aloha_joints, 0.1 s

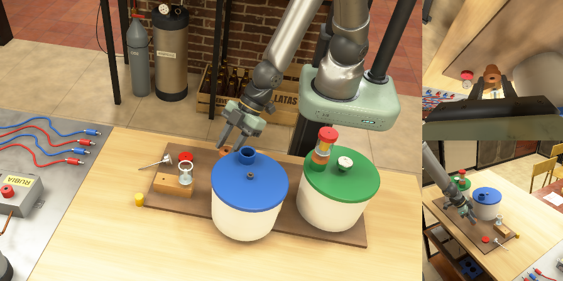R joints 39 22 2 127 18 -3 -18, 451 -317 85, 44 -34 -83, 62 79 0, 38. Torso joints 454. Base. Camera 1199 -260 803, -73 -10 -68, -18 98 6
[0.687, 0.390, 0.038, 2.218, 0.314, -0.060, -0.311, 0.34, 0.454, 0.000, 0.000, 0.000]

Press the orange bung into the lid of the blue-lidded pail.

[0.457, 0.287, -0.193, 2.173, 0.330, 0.101, -0.279, 0.27, 0.454, 0.000, 0.000, 0.000]
